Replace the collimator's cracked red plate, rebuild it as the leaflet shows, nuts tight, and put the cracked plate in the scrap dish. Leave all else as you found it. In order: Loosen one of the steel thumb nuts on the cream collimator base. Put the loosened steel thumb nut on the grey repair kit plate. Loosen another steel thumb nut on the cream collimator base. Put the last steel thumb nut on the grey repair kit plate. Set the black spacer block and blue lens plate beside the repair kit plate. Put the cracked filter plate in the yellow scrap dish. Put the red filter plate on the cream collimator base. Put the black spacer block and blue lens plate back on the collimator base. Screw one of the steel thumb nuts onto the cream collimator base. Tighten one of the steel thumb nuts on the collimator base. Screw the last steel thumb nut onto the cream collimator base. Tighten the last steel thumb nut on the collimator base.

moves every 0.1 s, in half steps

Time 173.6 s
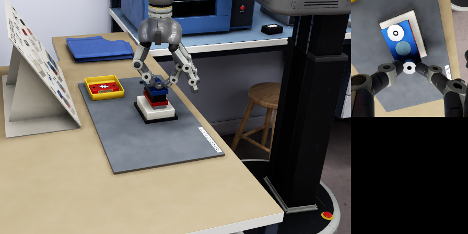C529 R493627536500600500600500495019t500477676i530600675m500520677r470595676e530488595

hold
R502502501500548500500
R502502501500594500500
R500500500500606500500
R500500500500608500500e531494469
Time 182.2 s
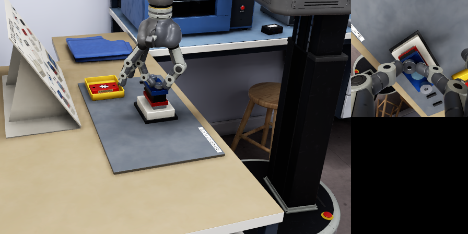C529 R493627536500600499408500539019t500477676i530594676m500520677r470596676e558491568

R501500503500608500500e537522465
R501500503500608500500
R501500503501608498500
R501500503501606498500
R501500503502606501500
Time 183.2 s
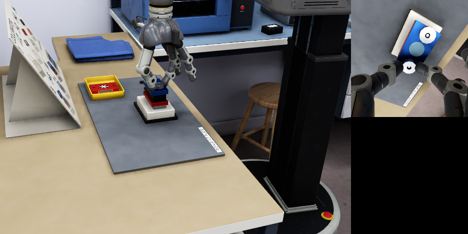C529 R493627536500600499580500561019t500477676i530594676m500520677r470596676e577509550

R502500501502560501500
R502500501502520501500t500507498m500493498r500499500
R501498503t500502499m500498499
R501498503500490500500t500499500m500501500r500501500
R501496503500452500500t500498500m500502500r500501500
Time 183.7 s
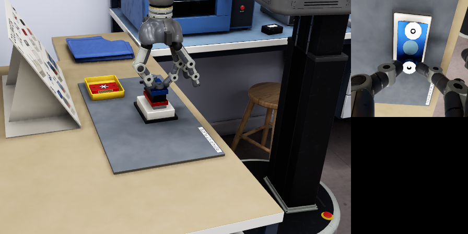C529 R493627536500600500592500539021t500476676i530594676m500521678r470595676e580512549

R501496503500412500500t500497500m500503500
R500496500498394499500t500497500m500503500
R500498500498392499500
R500498500500392500500i500502499r500502499
R500498500500392500500i500515492m500501500r500515492
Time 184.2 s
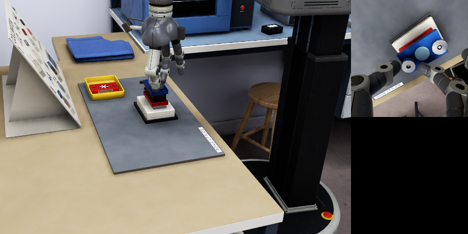C529 R493626536500600500521500598028t500472676i530595676m500524678r470596676e571500556

R498498499500392500500i500517491m500502500r500520487e469470527
R498500499500394500500i500517490r500520487
R500500500500394500500i500515489r500515489
R499498502498392499500i500514490r500510492
R499498502498392499500r500505495
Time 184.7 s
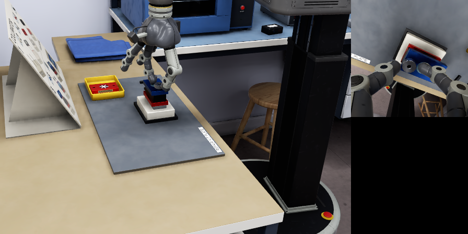C529 R493626536500600500426500567030t500472676i530618662m500526678r470622660e561493565

R500500500500394500500i500506495r500503497
R501500498500394500500r500505496
R500500500500394500500r500503497
R499498502498394499500r500504496e471488528
R500498500498392499500
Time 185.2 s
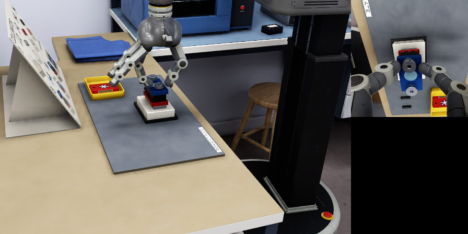C529 R493626536500600500405500470030t500472676i530624657m500526678r470623658e552488574

R503500499500394500500
R500500500500394500500
R499500502500394500500
R500500500500394500500
R502500501500392500500
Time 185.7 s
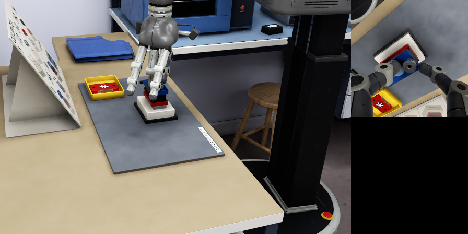C529 R493626535500600500478500402030t500472676i530624657m500526678r470625657e543486582

R502500501500392500500
R500500500500394500500
R500500500498394499500
R500500500498394499500e474504525
R501502503500394500500
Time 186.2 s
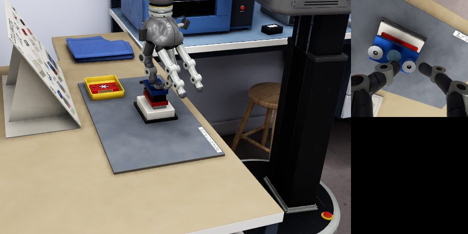C529 R493626535500600499574499432030t500472676i530624657m500526678r470625657e535486590

R502502501500394500500
R500502500500400500500t500505500m500497501
R497502501500438500500t500506500m500496501
R500502500m500496500
Rt500502500m500494500
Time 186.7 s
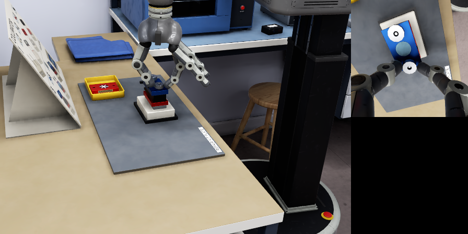C529 R493627536500600500600500495024t500476676i530624657m500523679r470625657e530488595

Rt500503499i500500501m500496499r500499501
Rt500506498i500496504m500492497r500495504
Rt500509496i500493506m500489495r500493506
R500502500500508500500t500509497i500493506r500493506
R500500500500546500500i500492506r500492506
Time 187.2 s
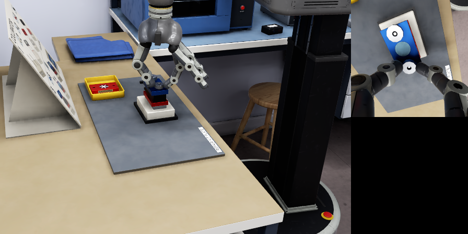C529 R493627536500600500600500492021t500477676i530619662m500521678r470619661e530488595

R503500499500586500500i500492506r500492506
R501500498500604500500i500492506r500492506
R501498498500608500500i500492505m500490497r500492505
R500500500500608500500i500492505r500492505e533496469
R500500500500608500500i500492505r500492505
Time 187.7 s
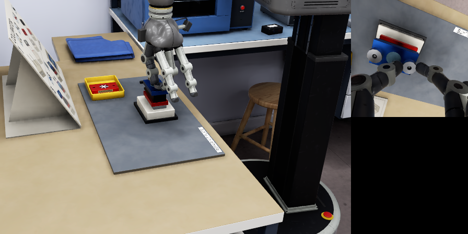C529 R493627536500600500551500414021t500477676i530607670m500521678r470607670e537487588

R500498500500608500500i500492505r500492505
R498500499500608500500i500493504r500492504
R498500499500606500500
R498500499500606500500
R498500499500608500500r500496501
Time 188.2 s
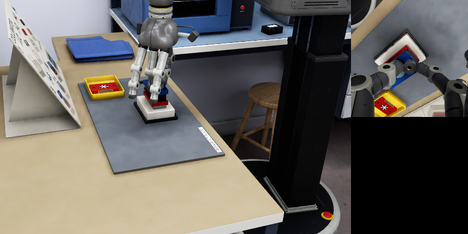C529 R493627535500600500452500412021t500477676i530599675m500521678r470597675e545487580

R497500501500608500500e535506466
R499500502500606500500
R499500502500608500500
R499500502500608500500
R499500502500606500500
